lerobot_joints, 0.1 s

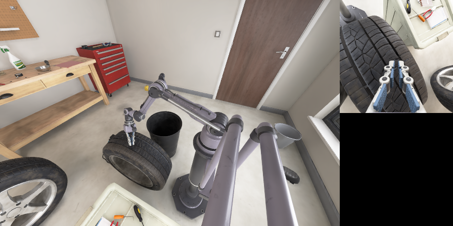R joints 2 72 146 24 104 27, 508 76 688, -22 41 -88, 48 84 27, 8. Camera 37 403 1396, 33 -69 -64, -90 -43 0
{"j1.pos": 2.2, "j2.pos": 72.3, "j3.pos": 145.6, "j4.pos": 24.5, "j5.pos": 103.5, "j6.pos": 27.4, "grip.pos": 8}

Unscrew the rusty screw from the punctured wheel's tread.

{"j1.pos": 2.2, "j2.pos": 72.8, "j3.pos": 145.6, "j4.pos": 24.5, "j5.pos": 103.5, "j6.pos": 27.3, "grip.pos": 8}
